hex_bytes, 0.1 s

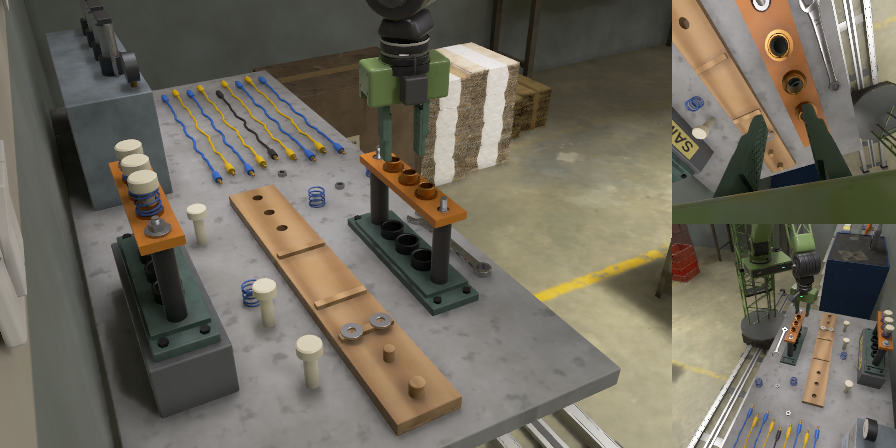R 79 401 816, 0 100 0, 96 0 28, 40. Base. Camera 600, -2 53 85, 100 4 0

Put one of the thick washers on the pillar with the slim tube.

72A76285A8028078E49E9800800800
